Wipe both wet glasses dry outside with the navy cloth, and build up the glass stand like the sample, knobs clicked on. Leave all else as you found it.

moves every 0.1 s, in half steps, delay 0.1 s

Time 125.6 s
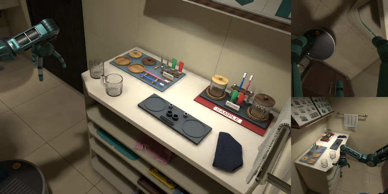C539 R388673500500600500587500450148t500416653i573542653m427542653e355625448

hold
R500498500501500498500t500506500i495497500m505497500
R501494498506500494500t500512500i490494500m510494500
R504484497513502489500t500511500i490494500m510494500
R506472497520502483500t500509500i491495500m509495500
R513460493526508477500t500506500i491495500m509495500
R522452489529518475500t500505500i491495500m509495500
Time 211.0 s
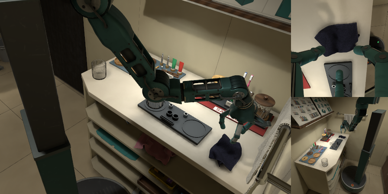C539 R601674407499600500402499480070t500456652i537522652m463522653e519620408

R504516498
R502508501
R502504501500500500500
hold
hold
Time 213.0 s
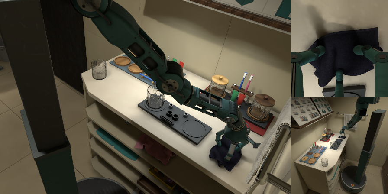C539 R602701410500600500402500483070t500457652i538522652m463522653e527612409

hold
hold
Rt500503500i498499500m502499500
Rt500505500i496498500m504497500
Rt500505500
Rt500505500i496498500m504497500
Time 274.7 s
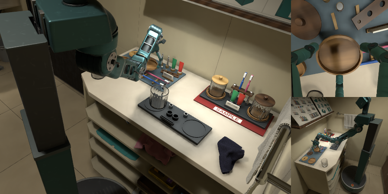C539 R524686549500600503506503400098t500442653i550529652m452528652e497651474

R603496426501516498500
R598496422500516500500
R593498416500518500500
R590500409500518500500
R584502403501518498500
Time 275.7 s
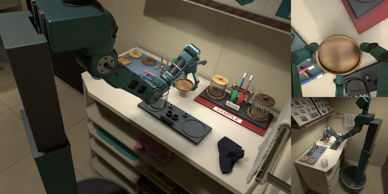C539 R568686500503600505475505403098t500442653i550529652m452528652e515661447

R542504383498516499500
R537506380498516499500
R528508377497518501500
R520510374497518501500
R510512375497518501500
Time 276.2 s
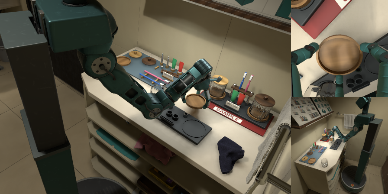C539 R576688468503600503460504408098t500442653i550529652m452528652e516667431

R498516375497518501500
R488518388496516502500
R482520410495512504500
R479520438497508505500
R483518466497506505500
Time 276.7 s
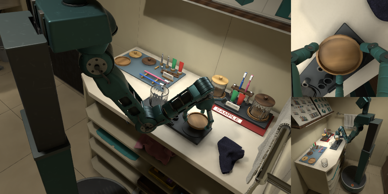C539 R573692442502600501449502414098t500442653i550529652m452528652e510673419

R489514484
R494512494
R498508499
hold
hold
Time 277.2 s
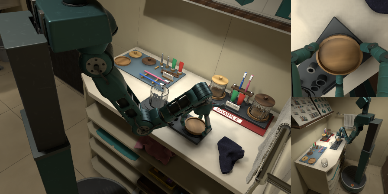C539 R571695440500600500448500415098t500442653i550529652m452528652e508674418

hold
R497500501
R494500499
R494504499
R495506497501502498500
R497508498
R498510499
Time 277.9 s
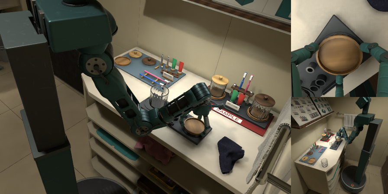C539 R570696440501600500447501415098t500442653i550529652m452528652e506675417

R500510500
R500508500
R500504500
hold
hold
Rt500507500i491495500m509494500
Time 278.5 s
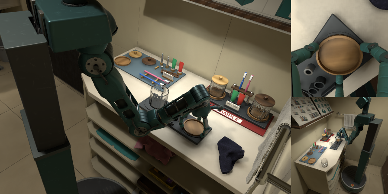C539 R570697440501600501447501415099t500441653i551529653m451528652e505676417

Rt500499500i500500501m501500500
R499500502i501500500m499500500
R500498500t500498500i501501500m499501500
R500494500t500498500i501501500m498501500
R500486500t500497500i502501500m498501500
R499468502t500495500i505503500m493504500
R498448503501498498500m494503500
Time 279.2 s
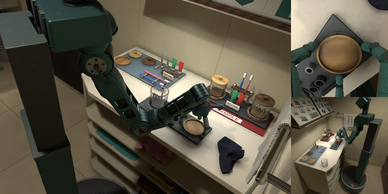C539 R570694440501600501447501415107t500437653i553531653m448530652e507675418

R487426511506494490500
R473410521512492477500
R455414536516486470500
R441428548519480469500
R429442560519474481500
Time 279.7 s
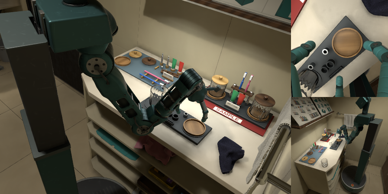C539 R562674447520597512458520411114t500434653i557533653m444533652e506675419

R423454570517468494500
R421468574517466503500
R417480576517466506500
R416490578515466509500
R420498575511466513500
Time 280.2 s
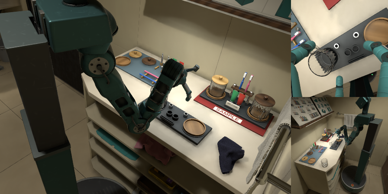C539 R541666467515594532485534407114t500434653i557533653m444533652e502677423

R437506562500470523500
R456512546490476532500
R475514529490484529500
R485512517493490519500
R493510508496496511500
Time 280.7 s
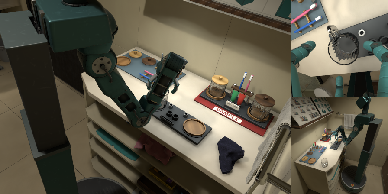C539 R530668478489595528496528404114t500434653i557533653m444533652e504674430

R496506502496498507500
hold
hold
hold
R504508500t500502500i498499500m502499500
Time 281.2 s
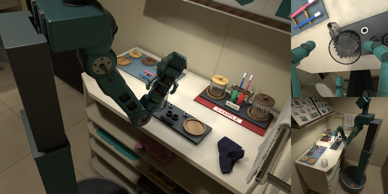C539 R529669478486595526496526403114t500434653i557533653m444533652e504674431

R506518501
R506532501498500499500
R504544500
R502552501
R500552500
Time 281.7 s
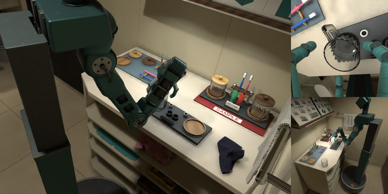C539 R530678478486596525496525403111t500436653i555532653m445532652e499677428

R500546500
R500536500
R500526500
R500516500
hold
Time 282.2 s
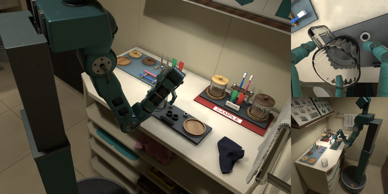C539 R530687478486596525497525403110t500436653i555532653m445532652e493680425

R500502500
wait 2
Rt500504500i496498500m505497500
hold
Ri496498500
Rt500502500i496498500m505497500
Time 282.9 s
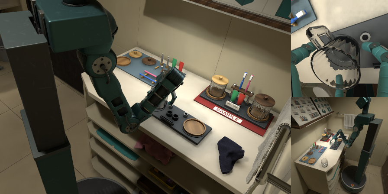C539 R530687478486596525496525403103t500440653i552530653m449529652e493680425

Rt500502500i496498500
Rt500503500i496498500m505497500
Rt500503500i496498500m505497500
Rt500504500i496498500
Ri496498500m500500501
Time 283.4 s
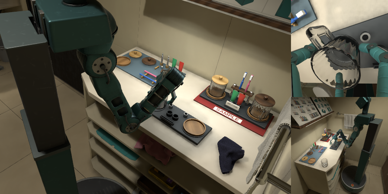C539 R530687478486596525496525403093t500443653i547527653m454527652e493680425

Rt500498500i496498500
Rt500502500m504498500
Rt500509500i489494499m514492498
Rt500517498i480489496m521488495
Rt500518498i477487495m524486495
R500496500t500516498
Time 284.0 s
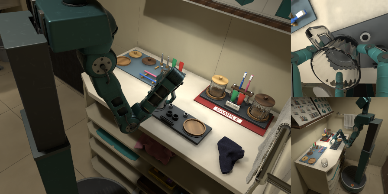C539 R530687478486596525496525403086t500447652i544525652m455526652e493680425

R501490498
R501470498t500514499
R500444500i477488495m524487495
R521438501500496488500
R556456501499490467500
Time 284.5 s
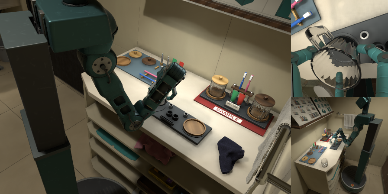C539 R532678478489596525498525403086t500448652i544525652m455526652e499677428

R583476498495486450500
R587488494492484444500i477488495m524488495
R583492489487482443500i477488495m524488495
R579494485483480443500i477489495m524488495
R574494482479478445500i477489495m524488495
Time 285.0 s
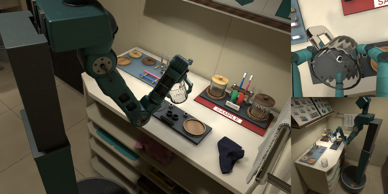C539 R554675476531593518522511403086t500448652i544525653m455526652e504674431

R569496478476476446500i477489495m525488495
R563498477473474449500i477489495m525488495
R558500477468472448500i477489495m525489495
R550500479466470452500i477489495m525489495
R543500479463468457500i477489495m525489495
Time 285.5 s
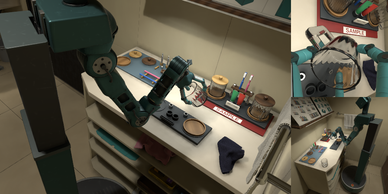C539 R572674470567574508541472413086t500448652i544525653m455526652e501676430

R536500482461466460500i477490495m525489495
R533500485460464462500i477490495m525489495
R528500489459464464500i477490495m525489495
R524500491458462465500i477490495m525489495
R517500494456462469500i476490495m525490495
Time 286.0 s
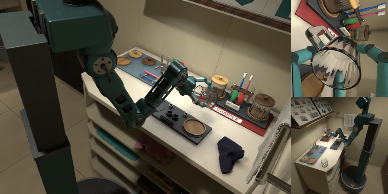C539 R581674466585551510548430447086t500448652i544525653m455526652e498678429

R514500497454460472500i476490495m525490495
R512500500454460475500i476490495m525490495
R511500502455460478500i476491495m526490495
R508500502454458479500i476491495m526490495
R506500506453458481500i476491495m526490495
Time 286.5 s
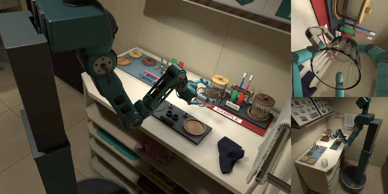C539 R584674466589539524541409498086t500447652i543525653m455526652e496678428

R504500505452458483500i476491495m526490495
R503498507451458485500i476491495m526491495
R502498504450460486500i476491495m526491495
R502498504451460489500i476491495m526491495
R500500500450460491500i476491495m526491495
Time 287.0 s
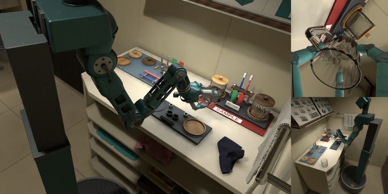C539 R585674468582542539520415549086t500447652i544525653m455526652e497677429

R499500497449460492500i476491495m526491495
R499500495448462494500i475491495m526491495
R497498489448462497500i475491495m526491495
R496500484446464500500i475491495m526491495
R495500478444464504500i475492495m526491495
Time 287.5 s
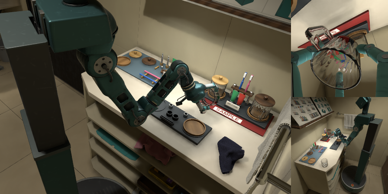C539 R585675466569559542493448585086t500447652i544525653m455526652e501675432

R490500473445466506500i475492495m526491495
R486502468444468511500i475492495m526491495
R485502463445470514500i475492495m527491495
R482502456444472515500t500513499i475492495m527491495
R476502451444472520500i475492495m527492495
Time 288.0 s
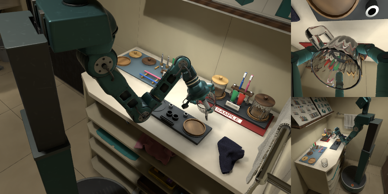C539 R581677456551583523470492595086t500447652i544525653m456526653e505673435

R469504446446474524500i475492495m527492495
R467506445450478526500i474492494m527492495
R466508447455482524500i474492494m527492495
R470508456464488521500i474492494m527492495
R476510469476492516500i474492494m527492495
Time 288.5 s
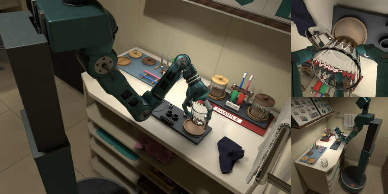C539 R572679442530595493451522584086t500447652i544525652m455526653e505672436

R484508484487496511500i474492494m527492495
R492508493i474492494m527492495
R498506499i474492494m527492495
Ri474492494m526493495
Ri474492494m527493495
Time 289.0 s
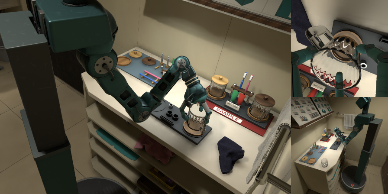C539 R570681440526596488448524582086t500447652i543525652m455526652e504673435

Rt500512499i474492494m527492495
Ri474492494m527493495
Ri474492494m527493495
R498502499498498499500i473492494m527493495
R498504499i473492494m527493495
R497508501i473492494m527493495
R497508501i473492494m527493495
R498508499i473492494m527493495
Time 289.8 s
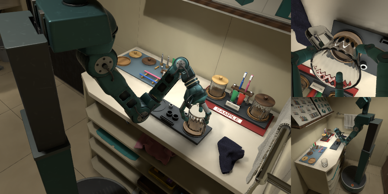C539 R570683440526596487448525581086t500447652i543525652m455526652e502674435

R500508500i473492494m527493495
R500508500i473492494m527493495
R500508500i473492494m527493495
R500508500i473492494m527493495
R500506500i473492494m527493495
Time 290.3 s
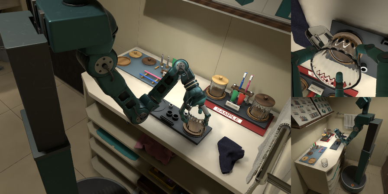C539 R570685440526596487448525581086t500447652i543525652m455526652e501675434

R498504499t500511499i473492493m527493494
Ri473492493m528493494
Ri473493494m527493495
Ri474493494m527494495
R500500500i474493494m527494495
Ri473493494m527494495
R500502500t500506500i486496498m514496499
Rt500501500i499500500m500500501
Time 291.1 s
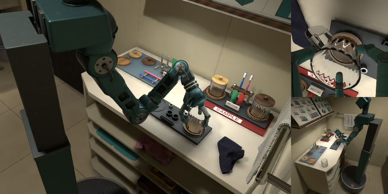C539 R570686440526596487448525582087t500447652i543525652m455526652e501675434

Rt500499500i501500500m499500500
Rt500498500i501501500m499501500
Rt500498500i501501500m499501499
Rt500498500i502501500m498501500
Rt500494500i508505500m494503500
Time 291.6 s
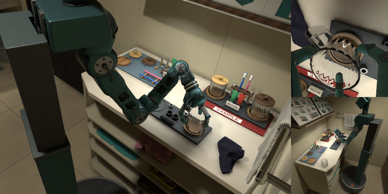C539 R570686440526596487448525581093t500443652i546526652m453527652e501675434

Rt500494500i507504500m495503500
Ri505503500
Rt500500501
hold
Rt500502500
R500500500500496500500
R498500499500486500500
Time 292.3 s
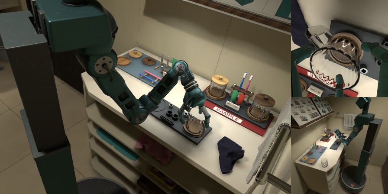C539 R570686440526596487448525581104t500439653i552530652m448530652e501675433

R498500499500470500500
R499498497500454500500
R500498496500446500500
R500500496500444500500
R499500497500452500500
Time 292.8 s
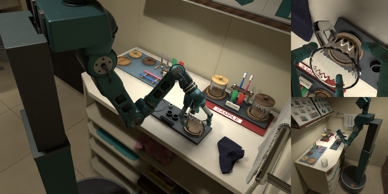C539 R570686440529596497423525558104t500439652i552530652m448530652e495679427

R500500500500466500500
R500500500501480498500
hold
R500500500
hold
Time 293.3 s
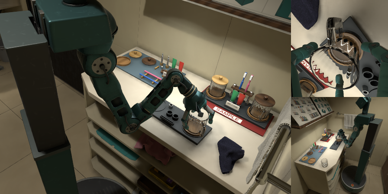C539 R570686439529596503412525540104t500439652i552530652m448530652e493680424

hold
Rt500505500i495497500m504498500
hold
Rm504498500
Rt500498500i495497500m504497500
Rm504497500
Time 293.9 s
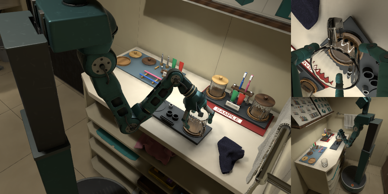C539 R570686440529596503412525540095t500443652i548527652m452528652e493680424

Ri496497500m504497500
Ri496497500m504497500
Rt500504500
Rt500512500i489493499m512493499
Rt500518499i480489496m520488496
Rt500518499i477487495m523486495
Ri477487495
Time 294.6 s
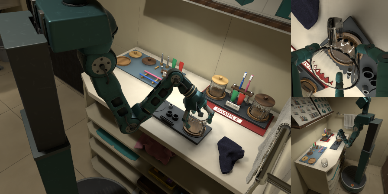C539 R570686440529596503412525540088t500445652i544525652m455526653e493680424

Rt500514499m524487495
Rm524487495
Rm524487495
hold
R500500500500502500500i477488495m524487495
R500498500500504500500i476488495m524488495
R500496500500512500500i476488495m524488495
R499496502498524499500i476489495m524488495
R501498503498534499500i476489494m525488495
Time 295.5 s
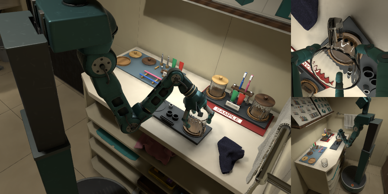C539 R570686439529596502414525546086t500447652i543525653m455526652e494679426

R501498503500538500500i476489494m525488495
R499496502501538498500i476489494m525489495
R499498502500538500500i476489494m525489495
R499498502500538500500i476490494m525489495
R501498503500536500500i475490494m525489495
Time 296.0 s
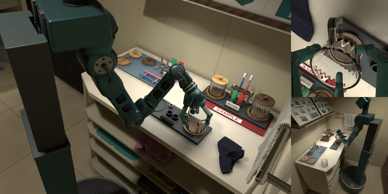C539 R570686440528596492435525571086t500447652i543525653m455526652e499676431

R499500502500528500500i475490494m525489495
R500502500500516500500i475490494m525490495
Ri475491494m525490495
Ri475491494m526490495
Ri475491494m526490494
